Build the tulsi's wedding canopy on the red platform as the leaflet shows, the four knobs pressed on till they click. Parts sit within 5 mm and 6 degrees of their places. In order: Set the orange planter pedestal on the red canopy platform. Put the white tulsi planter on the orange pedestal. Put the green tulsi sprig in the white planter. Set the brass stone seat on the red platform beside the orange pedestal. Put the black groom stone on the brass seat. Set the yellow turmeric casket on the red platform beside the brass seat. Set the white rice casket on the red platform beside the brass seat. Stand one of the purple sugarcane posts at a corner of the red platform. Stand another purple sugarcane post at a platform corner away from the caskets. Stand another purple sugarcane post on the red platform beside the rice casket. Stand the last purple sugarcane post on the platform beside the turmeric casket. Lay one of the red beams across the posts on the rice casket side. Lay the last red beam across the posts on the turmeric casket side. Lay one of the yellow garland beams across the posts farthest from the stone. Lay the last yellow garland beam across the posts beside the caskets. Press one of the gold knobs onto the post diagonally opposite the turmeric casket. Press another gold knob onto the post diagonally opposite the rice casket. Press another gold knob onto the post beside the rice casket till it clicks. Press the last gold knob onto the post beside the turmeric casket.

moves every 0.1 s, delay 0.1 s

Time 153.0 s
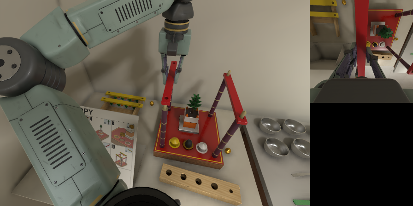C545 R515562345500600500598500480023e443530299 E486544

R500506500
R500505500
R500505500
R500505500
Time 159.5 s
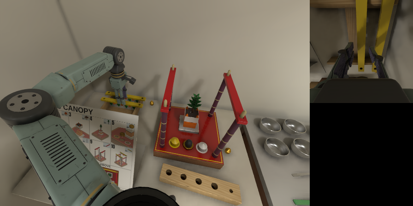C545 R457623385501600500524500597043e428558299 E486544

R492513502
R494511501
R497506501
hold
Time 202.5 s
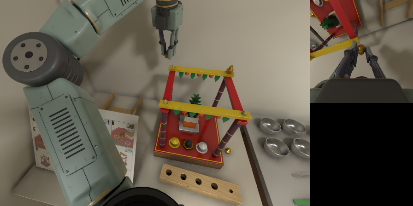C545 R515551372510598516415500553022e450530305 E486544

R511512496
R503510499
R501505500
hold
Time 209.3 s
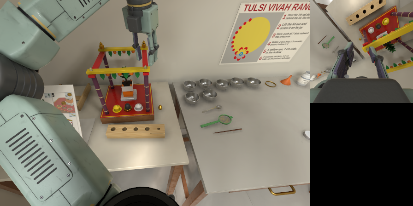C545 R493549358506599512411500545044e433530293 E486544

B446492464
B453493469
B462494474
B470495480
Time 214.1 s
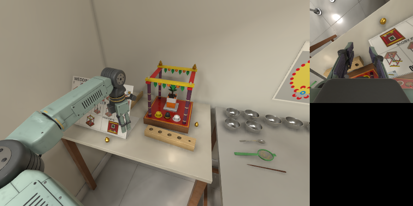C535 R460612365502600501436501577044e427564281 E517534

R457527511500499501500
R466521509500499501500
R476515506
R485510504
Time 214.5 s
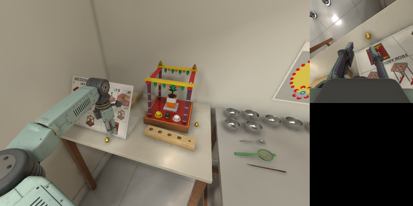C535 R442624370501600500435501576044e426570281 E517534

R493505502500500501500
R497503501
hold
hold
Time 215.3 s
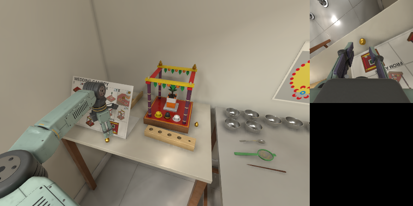C535 R437630371500600500434500575044e426573282 E517534

R496521501
R498518499
R499517499
R499515499
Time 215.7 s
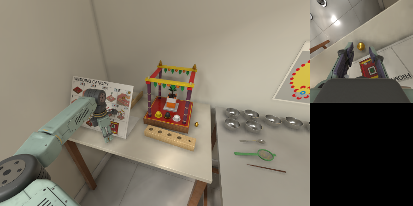C535 R435638371500600500434500575044e426576282 E517534

R499512499
R499507499
hold
hold
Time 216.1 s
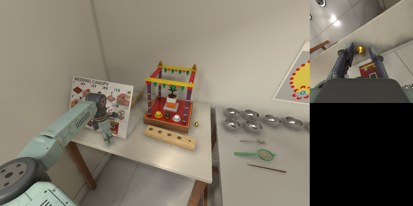C535 R435642371500600500434500575044e426578281 E517534

R500499500500500500460
R500500500500500500460
R500500500500500500460
R500500500500500500461
hold
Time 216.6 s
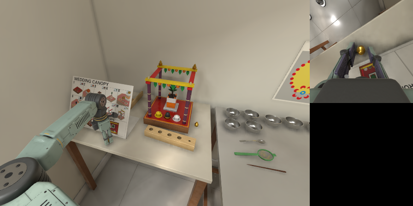C535 R435642371500600500434500575032e426578281 E517534

hold
hold
hold
hold
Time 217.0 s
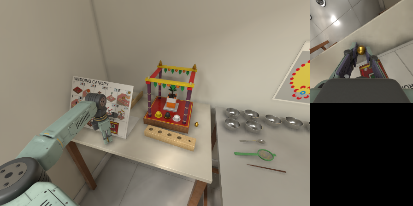C535 R435642371500600500434500575022e426578281 E517534

hold
R500491500
R501482500
R503470500
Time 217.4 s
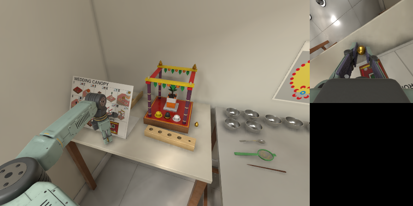C535 R435641371500600500434500575022e426578281 E517534

R507464499
R514456498
R520450497
R528446497
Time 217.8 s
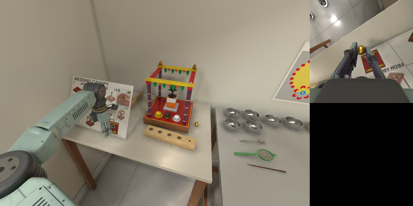C535 R438626371500600500434500575022e426570281 E517534

R533446497
R537447497
R538447498
R539449499
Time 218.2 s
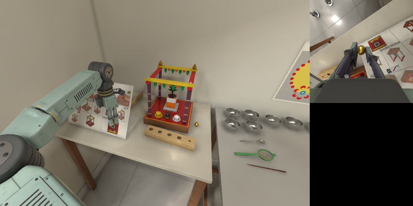C535 R451604369500600500434500576022e430558283 E517534

R541451501500499499500
R544454504
R547457507
R550461509
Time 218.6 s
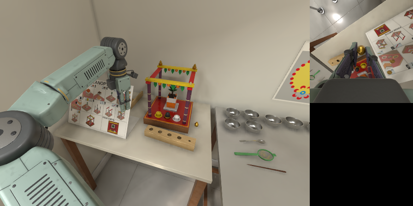C535 R468583370500600500434500575022e437547289 E517534

R553466511
R555472514
R558476517
R560481519
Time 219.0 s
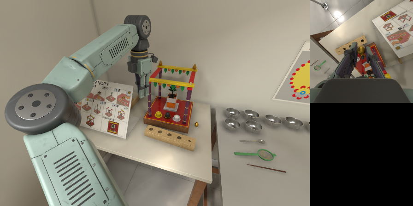C535 R490568374500600500434500575022e451539299 E517534

R560484520501499500500
R561488522
R560490522501500500500
R557493521
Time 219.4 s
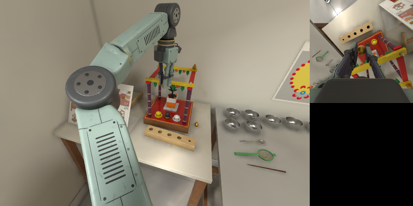C535 R518561384500600499433501574022e479535314 E517534

R552496520
R546498518
R538500515
R525501511
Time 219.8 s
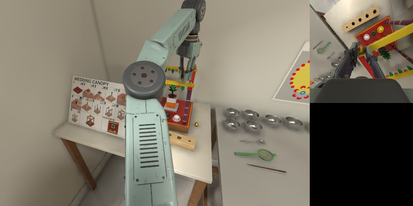C535 R537559390500600499433501575022e498536319 E517534

R515501508
R507501504
R504501502
hold
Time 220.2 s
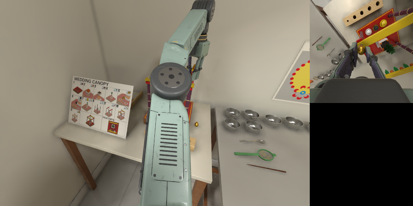C535 R545559394500600500433500575022e510537320 E517534

hold
hold
R500501500
R500502500
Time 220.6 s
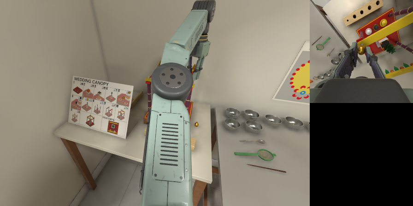C535 R545560394500600500433500575022e511537320 E517534

R500503501
R500504501
R500504501
R500505501
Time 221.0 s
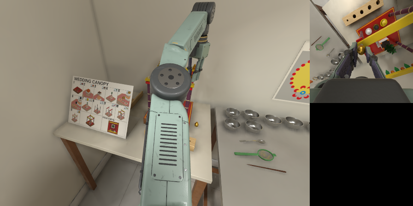C535 R545561394500600500433500575022e510537320 E517534

R500505500
R500506500
R500506500
R500507500
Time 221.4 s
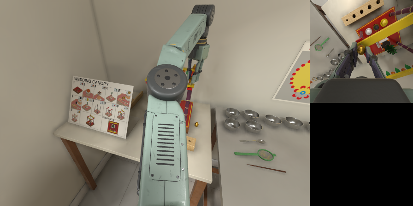C535 R545563394500600500433500575022e508538321 E517534

R500509501
R500512502
R500514502
R500501502
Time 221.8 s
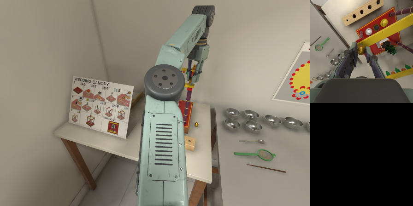C535 R545563394500600501433500575022e507538321 E517534

hold
hold
hold
hold
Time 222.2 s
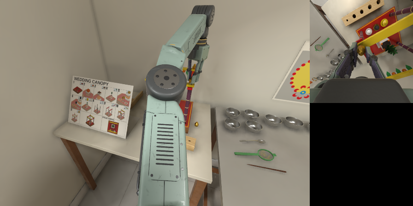C535 R545563394500600500433500575022e507538321 E517534

hold
hold
R500494501
R500489501
R501490500
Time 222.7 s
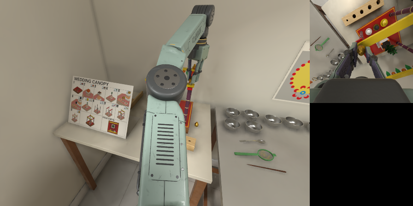C535 R545562394500600500433500575022e508538320 E517534

R500495500
hold
hold
hold
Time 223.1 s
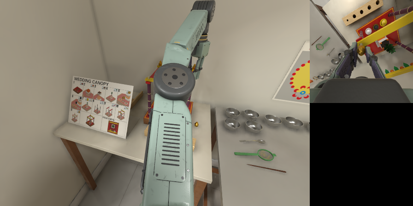C535 R545560394500600500433500575022e512537320 E517534

R500501499
R499503499
R499505499
R500506499
R500506500
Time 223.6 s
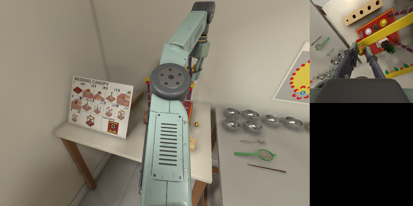C535 R545561394500600500433500575022e509537320 E517534

R500506500
R500506500
R500505500
R500505500
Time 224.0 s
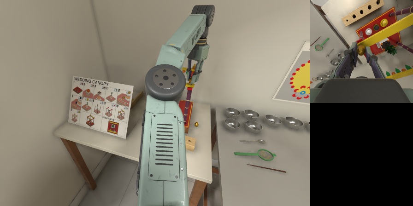C535 R545563394500600500433500575022e506538321 E517534

R500506500
R500506500
R500506500
R500507500500500501500
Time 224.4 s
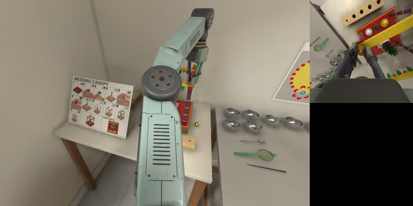C535 R545565394500600500433500575022e505539321 E517534

R499509501
R500510501
hold
R500502501500500500500
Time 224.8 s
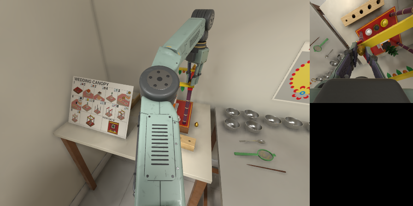C535 R545566394500600501433499575022e503539321 E517534

R500501502499500500500
hold
hold
hold
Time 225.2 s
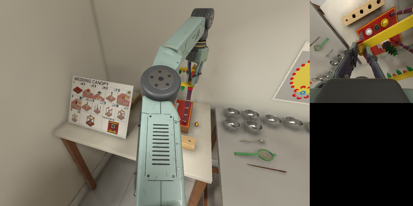C535 R545565394500600500434500575022e504539321 E517534

hold
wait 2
R499501501500500501518
hold
hold
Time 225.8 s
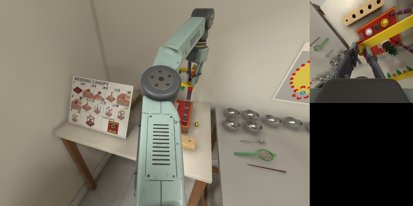C535 R545565394500600501434500575022e504539321 E517534

hold
hold
hold
R500499500
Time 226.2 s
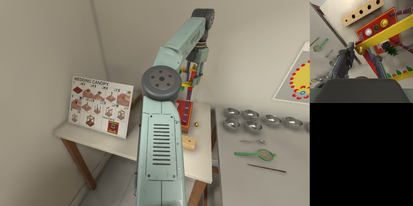C535 R545565394499600501434499575040e505539321 E517534

R500491500
R501482499
R503479497
R503482496
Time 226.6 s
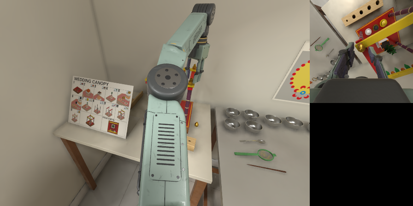C535 R545561394500600500434499575040e508538320 E517534

R502489497
hold
R500500500
R500500500499500500460
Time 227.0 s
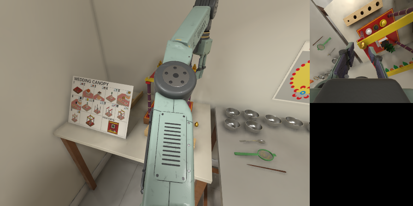C535 R546557393499600501434499575040e512536319 E517534

hold
hold
hold
hold
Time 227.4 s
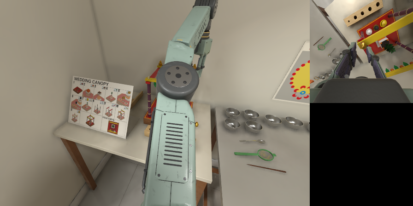C535 R546557393500600500434500575024e513536319 E517534

hold
hold
hold
hold
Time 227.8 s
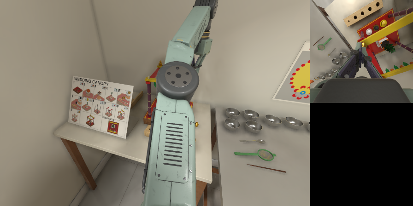C535 R546557393499600500434500575000e514536319 E517534

hold
R500501500
R500503500
R500505500
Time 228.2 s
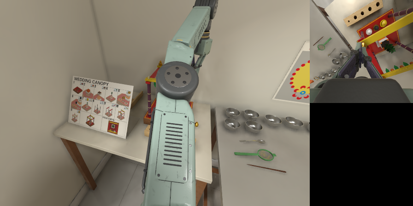C535 R546557393499600500434500575000e513536319 E517534

R500505500501500499500
R500505500
R500505500
R501507501
